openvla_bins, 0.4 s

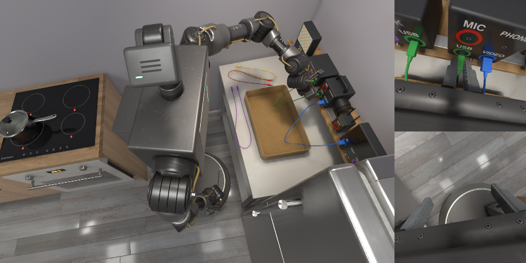R 54 488 1260, -23 71 67, -96 -26 -5, 110. L 620 -198 1077, 75 17 64, 15 89 -42, 12. Base. Camera 1968, -9 -42 -90

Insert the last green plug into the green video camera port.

128 128 128 128 128 128 255 140 126 128 127 128 129 0 128 128 128
